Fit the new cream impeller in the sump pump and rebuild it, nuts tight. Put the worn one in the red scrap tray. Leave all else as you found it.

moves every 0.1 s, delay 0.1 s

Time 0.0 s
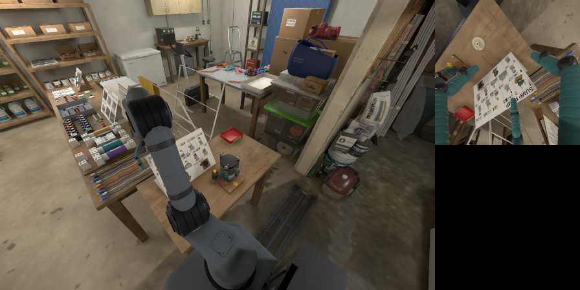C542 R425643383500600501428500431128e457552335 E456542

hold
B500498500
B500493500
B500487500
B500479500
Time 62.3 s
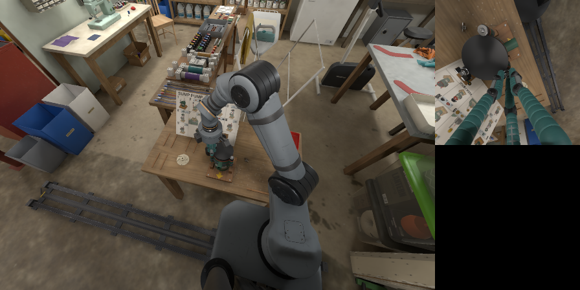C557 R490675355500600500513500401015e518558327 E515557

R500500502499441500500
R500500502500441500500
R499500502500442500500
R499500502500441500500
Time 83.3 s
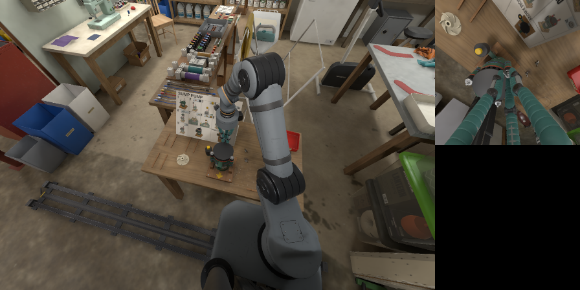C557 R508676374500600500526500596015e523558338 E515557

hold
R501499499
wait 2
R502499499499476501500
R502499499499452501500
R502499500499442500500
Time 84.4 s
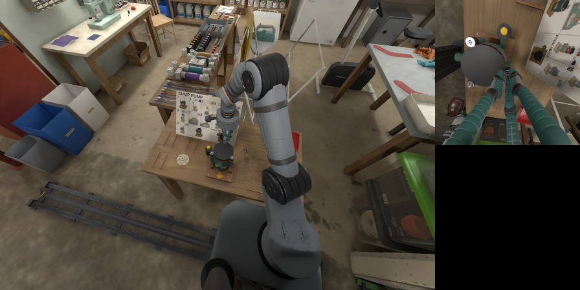C557 R509675374500600500427500568015e526559337 E515557

R501499502499442500500
R501499502499441500500
R501499502499442500500
R500499502499442500500
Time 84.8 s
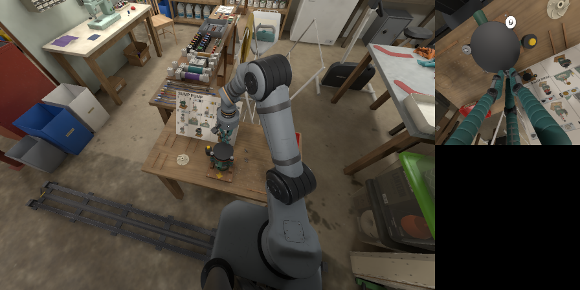C557 R509675374500600501401500489015e527559337 E515557

R500499502499441500500
R499499502499441500500
R499499501500442500500
R499499501500442500500
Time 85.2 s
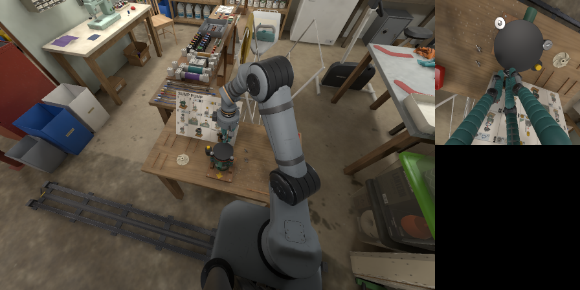C557 R509675375500600500443500418015e528560338 E515557

R499499501500442500500
R498499500500442500500
R498499500500442501500
R499499499500442501500
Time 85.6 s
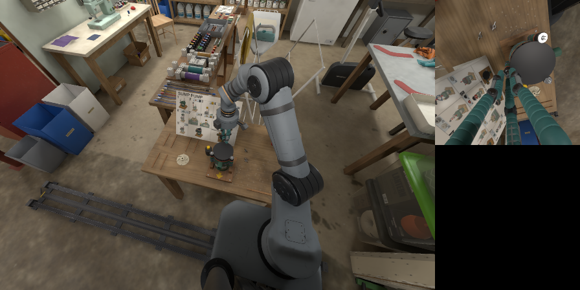C557 R509675375500600500525500403015e529561337 E515557

R499499499500442501500
R499499499499443501500
R499499498499446501530
R500499498499466501500
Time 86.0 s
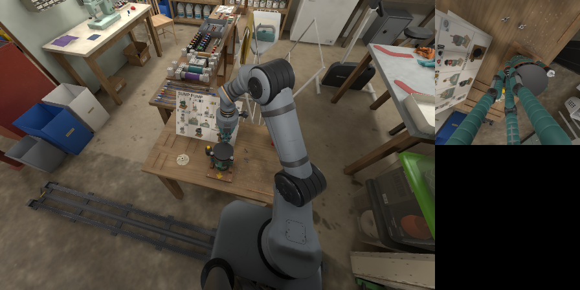C557 R509675375501600500590499456015e530562337 E515557

R500499498500487501500
hold
hold
hold
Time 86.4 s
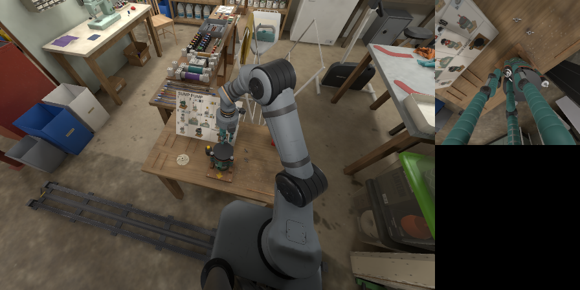C557 R508675375500600500597500475039e530562337 E515557

hold
hold
R500500500500504500500
R501500500500524500500
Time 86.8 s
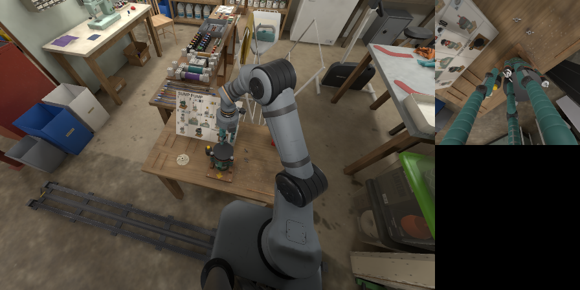C557 R509675375500600500597500474045e530562337 E515557

R501500500500546499500
R500500500500556499500
R499500500500559500500
R500500500500559500500
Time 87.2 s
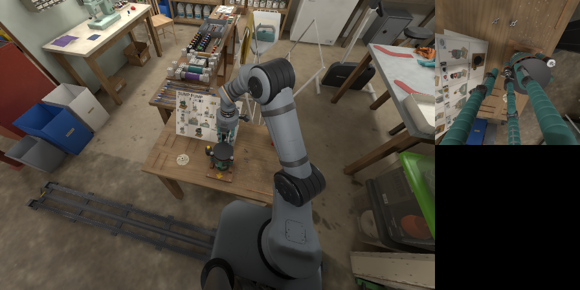C557 R509675375500600500560500420045e530561337 E515557

R501500500500559499500
R500500500500559499500
R500500500500558500500
R500500500501558500500
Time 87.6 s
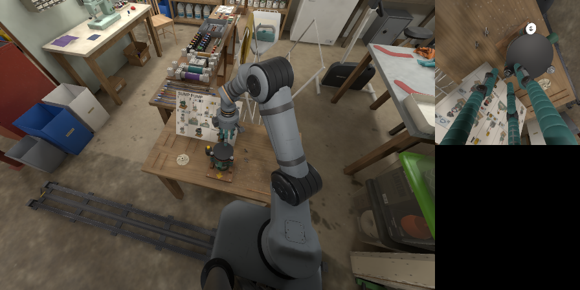C557 R509675375500600500477500403045e529561337 E515557

R500500500501559499500
R499500499500559499500
R500500500500559500500
R500500500500558500500
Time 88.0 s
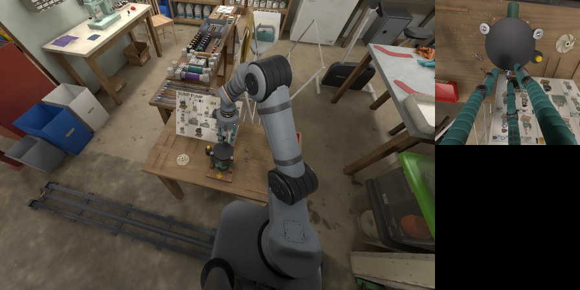C557 R509675375500600500411500455045e528560338 E515557

R500500500500559500500
R500500500500559499500
R500500500500559499500
R500500500501558499500
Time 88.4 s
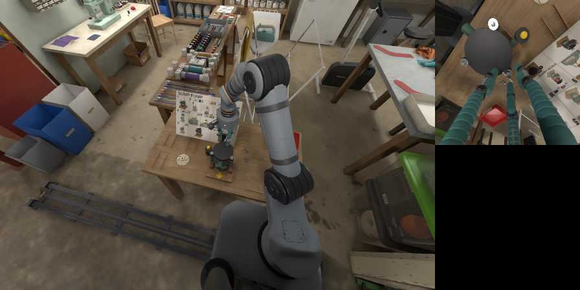C557 R509675375500600499408500540045e526559338 E515557

R500500500501558499500
R500500499500558499500
R500500500500558499500
R499500500500558499500
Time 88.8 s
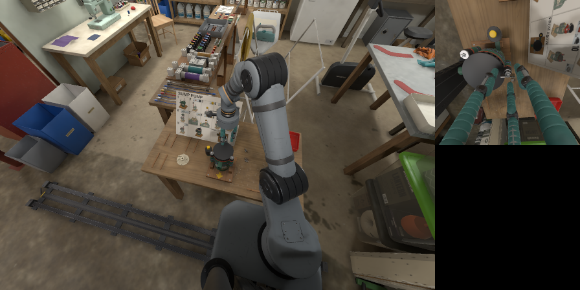C557 R509675375500600499471501596045e525558338 E515557

R499500500501558499500
R501500500501558499500
R501500500500555499460
R501499500500534500460
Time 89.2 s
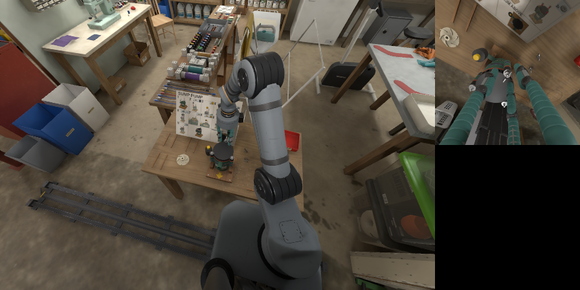C557 R509675375500600500555500584045e523558338 E515557

R500500500500512500460
R500500500
hold
hold
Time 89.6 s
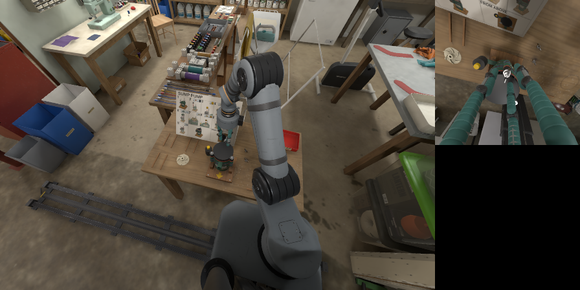C557 R509675375500600499570500571045e522558338 E515557

R500500500500500500460
R500500500500500500465
hold
hold
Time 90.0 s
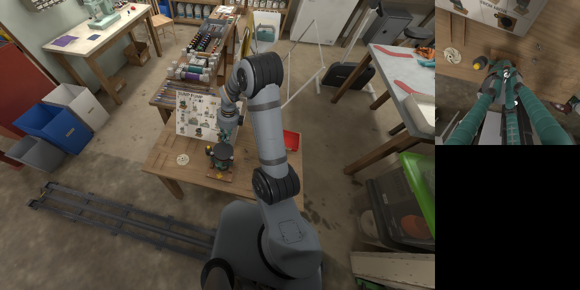C557 R509675375500600499570501571017e522558338 E515557

hold
hold
hold
hold
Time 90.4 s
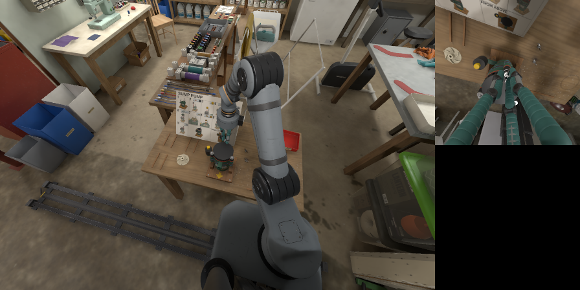C557 R509675375500600499570501571016e522558338 E515557

hold
hold
R501500501500476500500
R501500501500451500500
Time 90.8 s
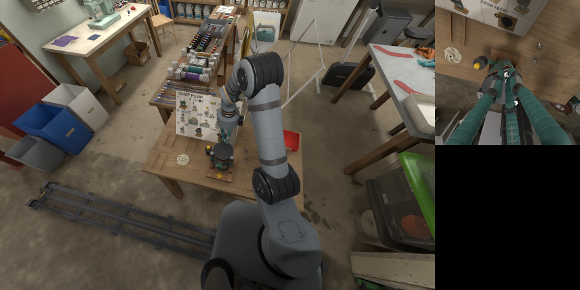C557 R509675375500600499567501574015e523558338 E515557

R501500501500442500500
R501500501500442500500
R501500501500441500500
R500500501500442501500
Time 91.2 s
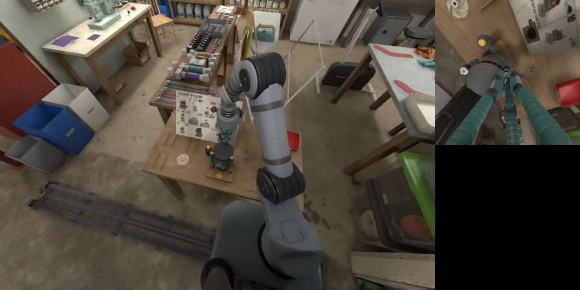C557 R509675375500600499489501599015e524558338 E515557

R500500500500441501500
R500500500500442501500
R500500500500442501500
R500500500500441501500
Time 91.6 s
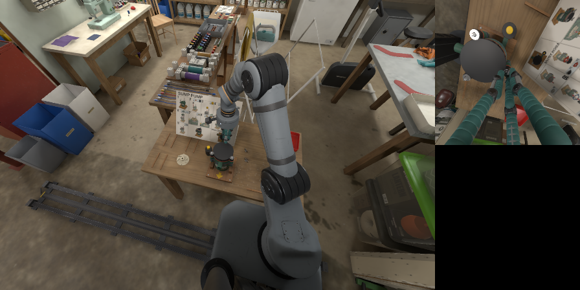C557 R509675375501600500417501555015e525559338 E515557

R500500499499441501500
R500500499499441501500
R500500499499442501500
R500500498499441501500
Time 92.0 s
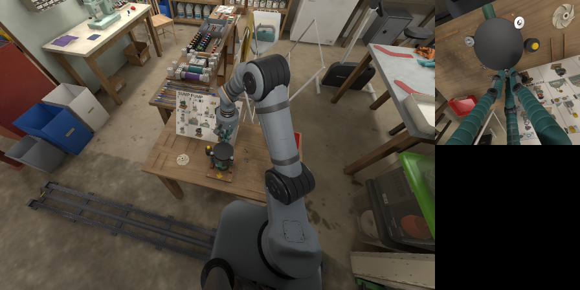C557 R509675375501600501404501472015e526559337 E515557

R501500498498441501500
R501500498498441501500
R501500498498442501500
R502500498499441500500
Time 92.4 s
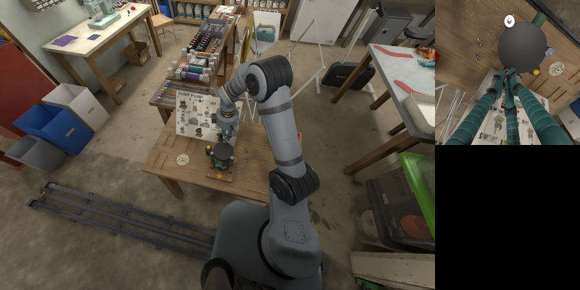C557 R509675375500600501460501408015e528560337 E515557

R502500498499441500500
R502500498498442500500
R503500498498442500500
R503500499499442500500
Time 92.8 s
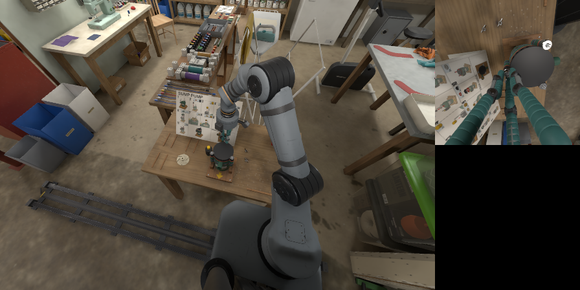C557 R509675375500600501545501411015e529560337 E515557

R503500499499442500500
R503500499499445500530
R503500500499466500500
R503500500499487500500
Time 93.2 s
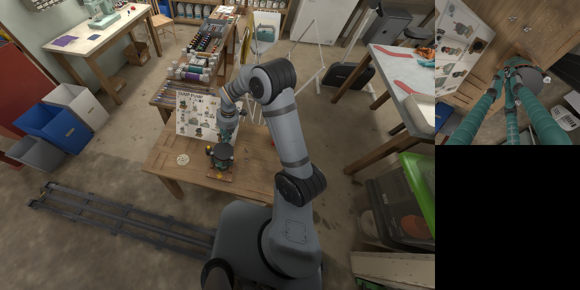C557 R509675374500600500596500471019e530561336 E515557

hold
hold
hold
R499500500500505500500
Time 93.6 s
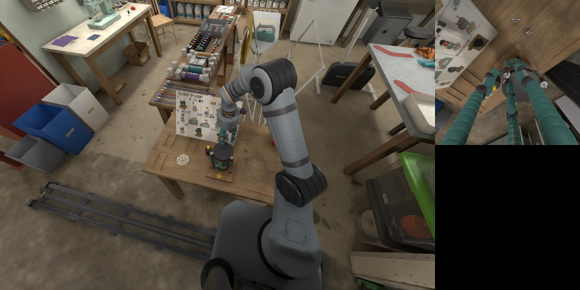C557 R509675374500600500597500475045e531561337 E515557

R499500501500525499500
R500500501500546499500
R500500501500556499500
R500500500501559500500
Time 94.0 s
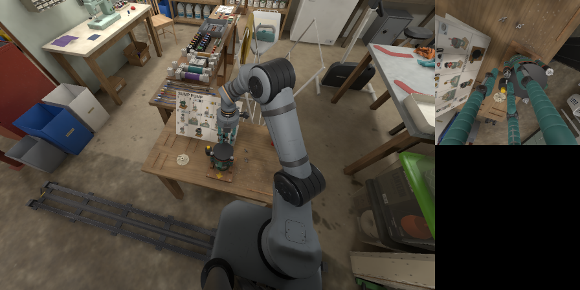C557 R509675374500600499576499435045e530561337 E515557

R500500500501559500500
R500500500500558499500
R500500500500559499500
R499500500500559500500
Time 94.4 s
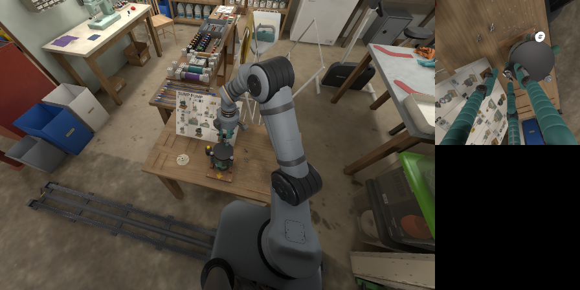C557 R509675375500600500499500400045e529561337 E515557

R500500500500558500500e502499499
R500500500500558499500
R500500500500559499500
R500500500501559499500
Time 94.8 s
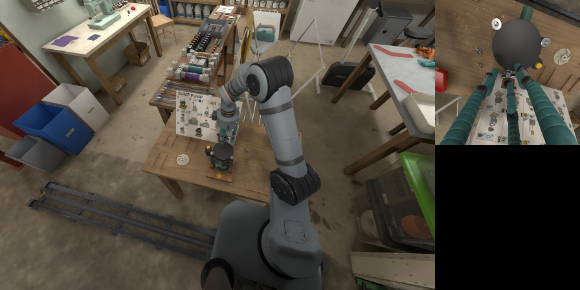C557 R509675375500600499422500437045e528560338 E515557

R500500499501558499500
R500500499500558500500
R500499500500558500500
R500500500500558499500
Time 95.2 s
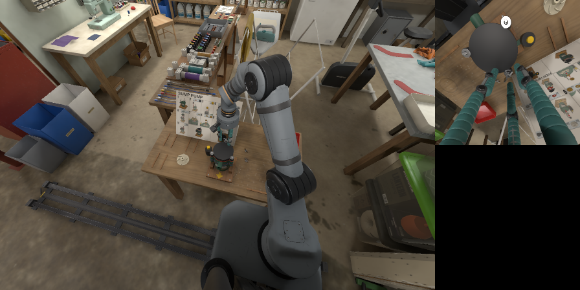C557 R509675375500600499402500518045e527559338 E515557

R500500500501559499500
R500500500501559499500
R499500500501559500500
R500500500500559500500
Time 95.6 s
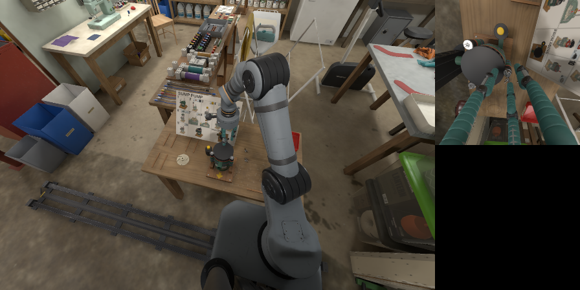C557 R509675375500600500451500587045e526559338 E515557

R500500500500559499500
R500500500500558499500
R499500500500558499500
R500500501500554499460
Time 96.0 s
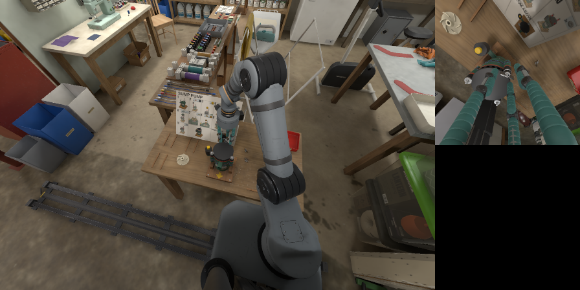C557 R509675375500600500536501593045e524558338 E515557

R500500501500534499460
R500500501500512499460
R500500500501501500460
hold
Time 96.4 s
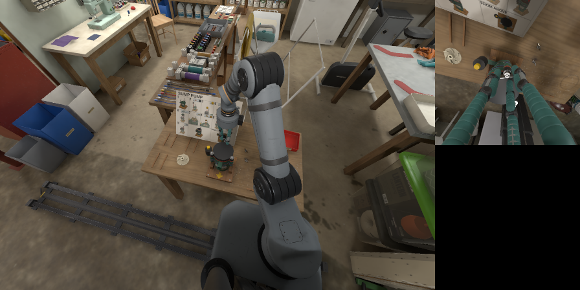C557 R509675375500600499571500571028e523558338 E515557

hold
R504499499499500499500
hold
hold
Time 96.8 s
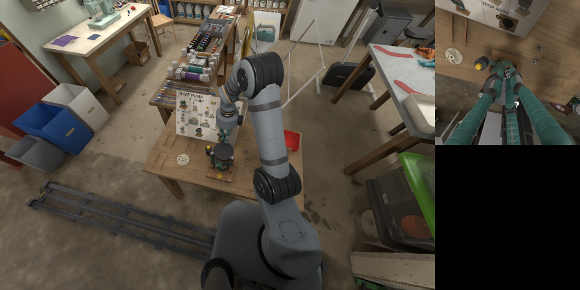C557 R508675375500600500570500571017e523558337 E515557

hold
hold
hold
R504499499500476500500
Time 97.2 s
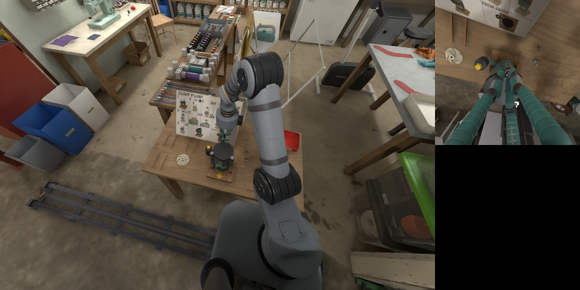C557 R509675375500600500570500571016e523558337 E515557

R504499500500451500500
R503499500500441500500
R503499500500440500500
R503499501500441500500
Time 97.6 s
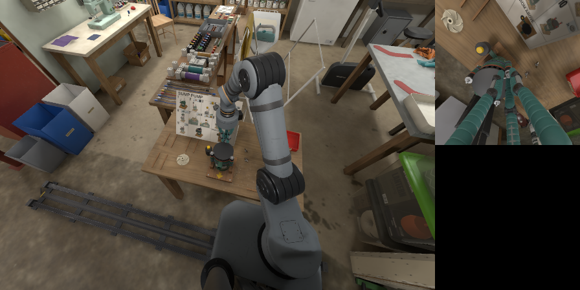C557 R508675375500600500511500599016e524558338 E515557

R503499501500441500500
R502499501500440501500
R502499501500440501500
R502499501500440500500
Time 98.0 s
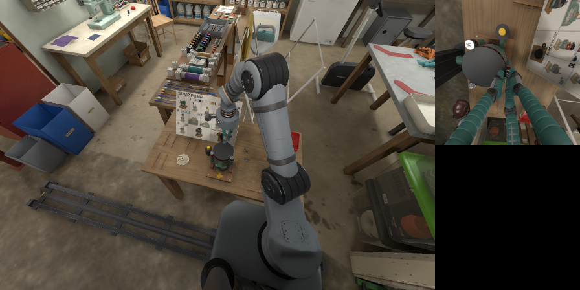C557 R509675374500600500431500572015e525558338 E515557

R501499500500441500500
R501499500499440501500
R501499500499441501500
R502499500499442501500
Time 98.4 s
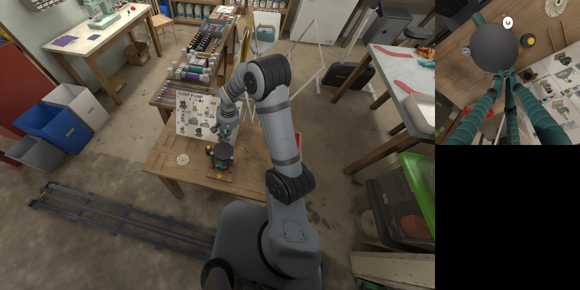C557 R509675374500600500400500493015e527559337 E515557

R501499500499441500500
R501499500499441500500
R501499500499442500500
R501500500499441500500
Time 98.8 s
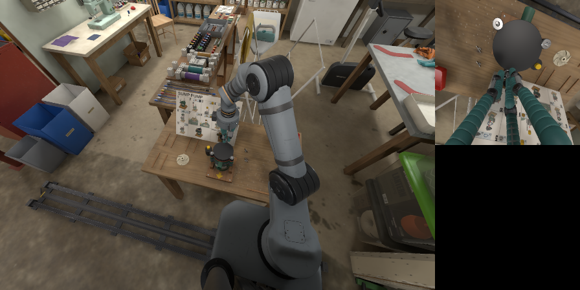C557 R509675374500600501441501419015e528560337 E515557

R501500500499441500500
R501500500499441500500
R501500500499441500500
R501500500499441500500
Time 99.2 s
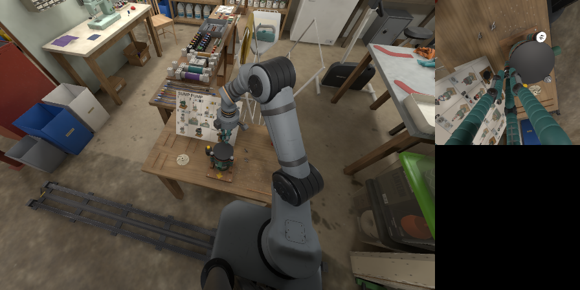C557 R509675375500600501524501403015e530560337 E515557

R501499500499441500500
R501500500499441499500
R501500500499445499529
R501500500500465499500
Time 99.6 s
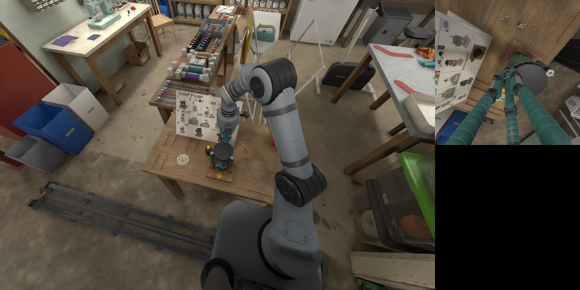C557 R509675375499600500590500456015e531561337 E515557

R502500500500487499500
hold
hold
R499500500
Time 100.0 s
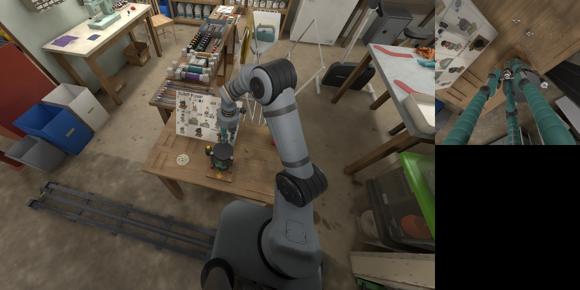C557 R509675375500600500597500475040e531562337 E515557

hold
hold
R500500499500504500500
R500500499500525500500
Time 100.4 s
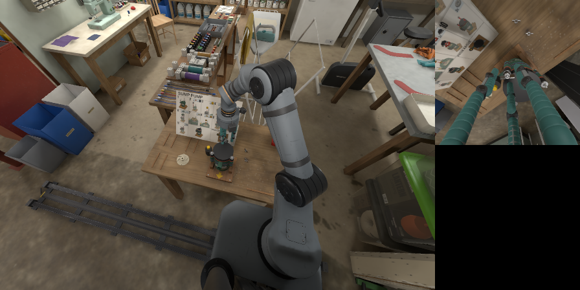C557 R509675375500600500597500474044e530562337 E515557

R499500499500546500500
R499500500500556500500
R499500500500559500500
R500499500500559499500
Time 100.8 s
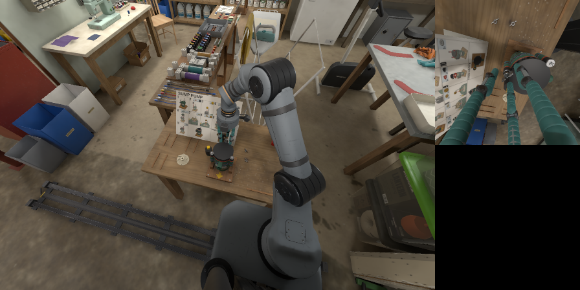C557 R509675375500600500560500420044e530561337 E515557

R500499500500558499500
R500500500500558499500
R500501500501559499500
R500500500501559499500
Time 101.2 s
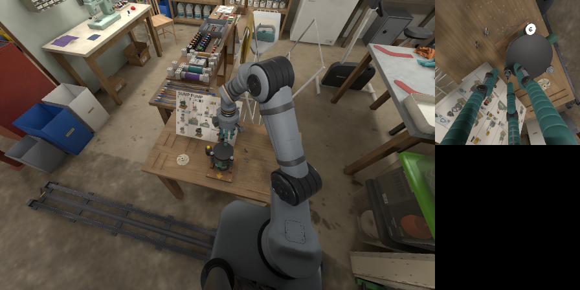C557 R509675375500600499477500403044e529560337 E515557

R500500500500558500500
R500500500500559500500
R500500500500558500500
R500500500501559499500
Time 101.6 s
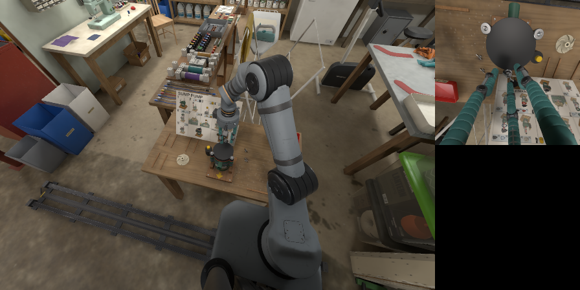C557 R509675375500600499411500455044e528560337 E515557

R500500500500558499500
R500500500500558499500
R500500500501558499500
R500500500501558499500e500499499
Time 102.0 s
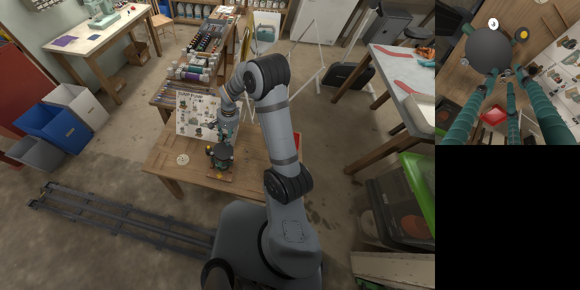C557 R509675375500600499408501540044e526559338 E515557

R500499500501559500500
R501500500500559500500
R499500500500559500500
R499500499500558499500
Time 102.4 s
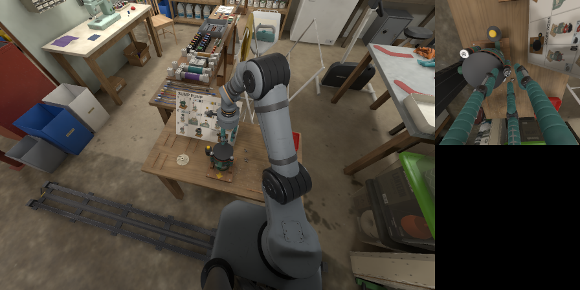C557 R509675375500600500472500596044e526559338 E515557

R499500499500558499500
R500500500500559499500
R500500500500555499460
R500500500501534499460
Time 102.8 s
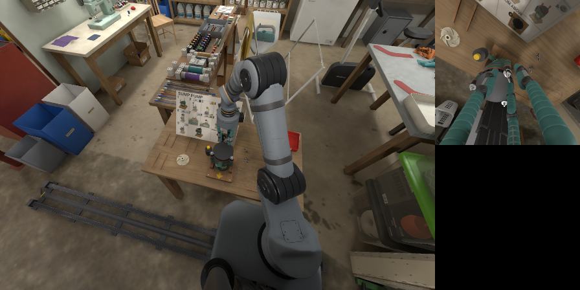C557 R509675375500600499555501584044e524558338 E515557

R499500499501512499460
R499500499500501500463
R500500500
R501500501
